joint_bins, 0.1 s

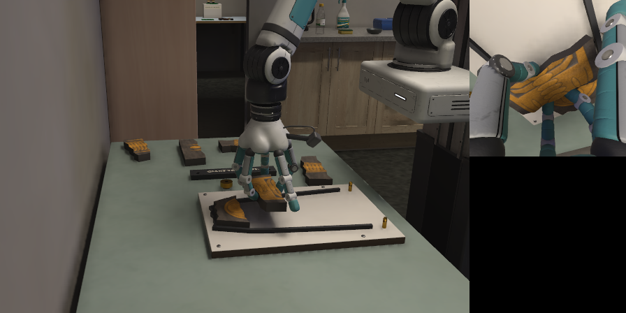R joints -27 34 115 -1 31 23, 482 214 920, 0 -1 -100, 100 8 0, 44, tips 0 -31 147, 98 -32 142, 18 24 146, -17 24 146, -89 -28 145. Torso joints 762. Base. Camera 691 1143 1332, -15 -93 -34, -99 16 1

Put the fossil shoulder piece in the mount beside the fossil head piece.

127 129 127 128 128 131 46 128 128 128 128 128 128 128 128 128 128 128 128 128 128 128 128 128 128 128
